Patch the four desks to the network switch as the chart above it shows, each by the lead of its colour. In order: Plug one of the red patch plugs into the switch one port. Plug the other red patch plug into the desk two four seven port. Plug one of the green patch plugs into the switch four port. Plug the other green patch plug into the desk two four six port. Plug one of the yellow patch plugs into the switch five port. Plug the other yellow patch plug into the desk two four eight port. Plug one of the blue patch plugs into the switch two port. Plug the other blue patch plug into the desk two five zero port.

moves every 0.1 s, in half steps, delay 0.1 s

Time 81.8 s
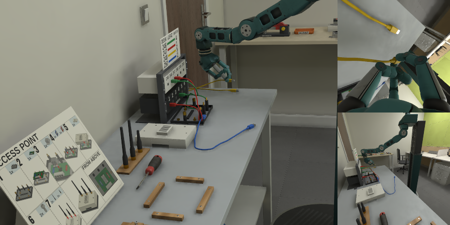C520 R553668823561574474568433471023t500529606i512507649m487508649e580605792

R500474500e496456503
Re496476503
hold
hold
hold
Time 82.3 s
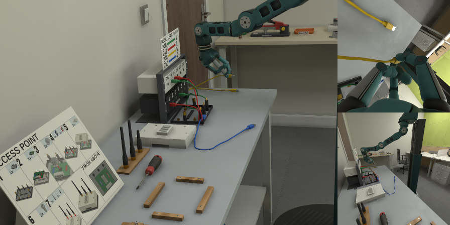C520 R553664823561574474568433471023t500529606i512507649m487508649e579596792

hold
R501500498500490500500
R502500497500478500500
R503500495498462499500
R504498493499446497500
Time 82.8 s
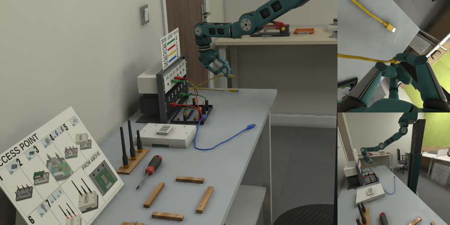C520 R553664823564574481571433479023t500529606i512507649m487508649e579598790

R507498492501434498500
R509500491501426498500
R512500491501424498500
R513498493501424498500
R515498494499422497500
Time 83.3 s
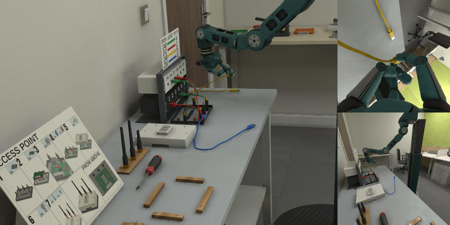C520 R555664822563574525569432526023t500529606i512507649m487508649e585613778

R516500495501422498500
R516500495503424499500
R518498496503424502500
R519498499507424504500
R520500502509424505500
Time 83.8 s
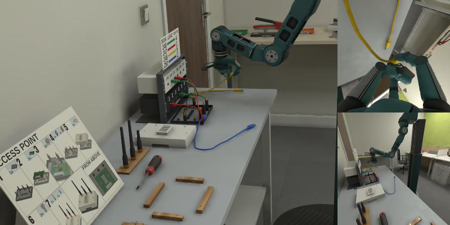C520 R559664822529573562535431564023t500529606i512507649m487508649e600628766

R518500501508424502500
R511502497507424499500
R497504489505426496500
R480504478503428495500
R461506467503434495500
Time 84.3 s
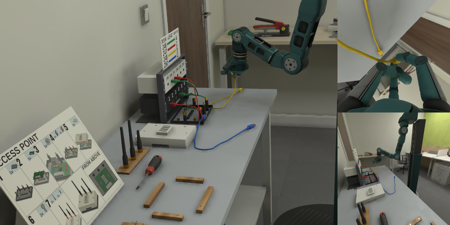C520 R560664821479569570487428568023t500529606i512507649m487508649e618636757

R448508457500440496500
R441510451498444495500
R436510450498446495500
R434510449497446496500
R433508451497448496500
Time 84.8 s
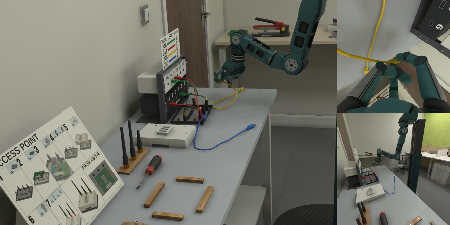C520 R544667808449570549450429550023t500529606i512507649m487508649e618636756

R433508451499448497500
R432508453498448499500
R436510459500454500500
R440510468500462500500
R444510485500474500500
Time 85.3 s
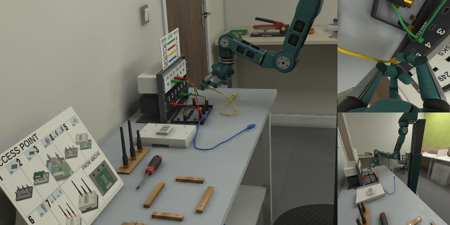C520 R525669795434572521432430522023t500529606i512507649m487508649e609633758

R451508498499484502500
R463506504
R473504508
R484504505
R492502502
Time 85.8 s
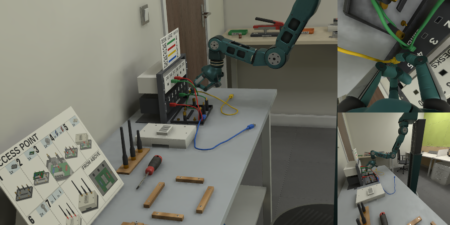C520 R514671794431571514430430515023t500529606i512507649m487508649e601629761

hold
hold
hold
R488500505499500497500
R477502508500502496500
R477500508500502496500
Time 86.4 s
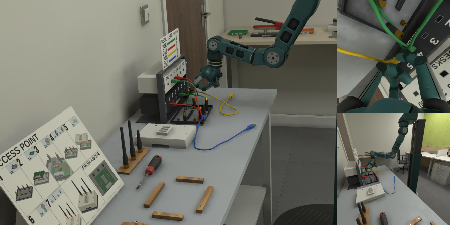C520 R512671795432572514429431515023t500529606i512507649m487508649e597627763

R483500506
R490498506
R497498505
R496500507
R496502507
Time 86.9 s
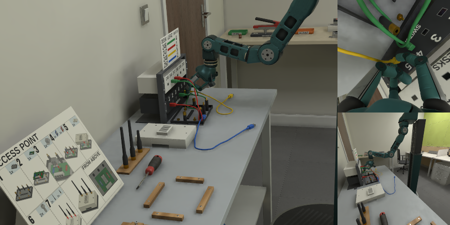C520 R509671797433573514428432516023t500529606i512507649m487508649e594625764

R494500503500504500500
R493500501500508500500
R490500497500512500500
R490500494500514500500
R490500497
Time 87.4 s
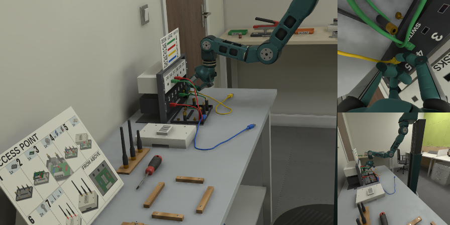C520 R508672797434573517429432519022t500529606i512507649m487508649e593625764

hold
hold
hold
R485500503498502499500
R477500503497504496500
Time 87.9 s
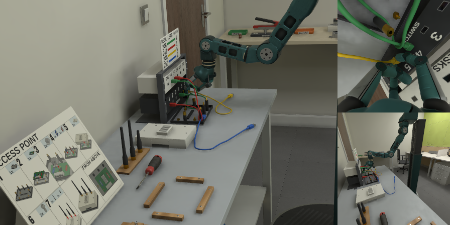C520 R507672796435574520430433522022t500529606i512507649m487508649e593625763

R471500507
R467502509
R470500508500500500500t500500499
hold
R481500505
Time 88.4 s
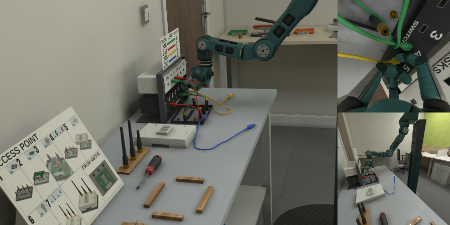C520 R506672797438576520428435525022t500529606i512507648m487508648e588621765

R489500503
R495500502t500500501
R498500499
hold
hold
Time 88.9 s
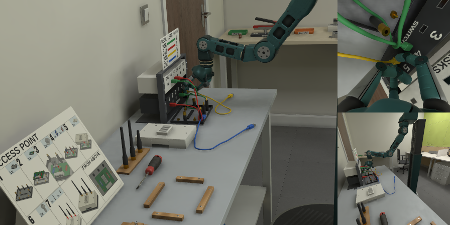C520 R506672796437575520429434524023t500529606i512507648m486508648e590623764

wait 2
Rt500500498i509505498m492505498
Rt500500499
R497500501m491505498
Rt500500501i511506500m489506500
Ri504503504m497502504
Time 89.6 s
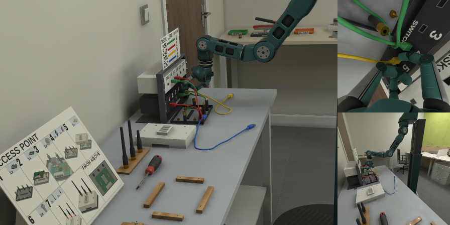C520 R505672797437575520429434524033t500529605i519511646m480512646e590623764

Rt500500502i500500504m503498504
Rt500500501i495497503m507496503
Ri497498503m504498503
hold
Ri500500502
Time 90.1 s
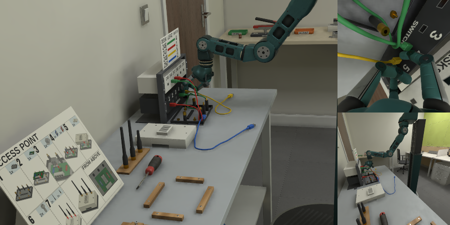C520 R506672797437575520429434524034t500529606i521512650m480512650e590623764

Rm500500501
R500500500
R500498500
R506488497
R514472496499500502500
R519446495502500505500
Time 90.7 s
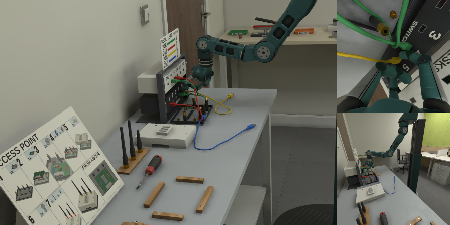C520 R506671796437575520429434524035t500529606i521512652m479512652e590623764

R525424493504502509500
R521410496509506521500
R517410498510512531500
R526430503507528529500
R538456505498546524500
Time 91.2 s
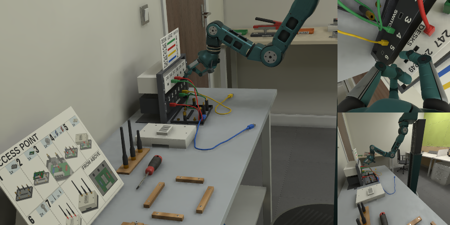C520 R511650795428564527441423524035t500529607i521512652m479512652e597628761

R544478507492558518500
R545494509488560514500
R547500510486560513500
R546500512484562512500
R546498512484562512500
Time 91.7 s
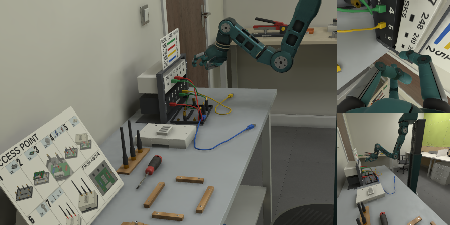C520 R524644798440556557474419552035t500529606i521512652m479512652e606633755

R545498514484560512500
R547500515482562511500
R547498515482562511500
R546496517483562514500
R547500519483562514500
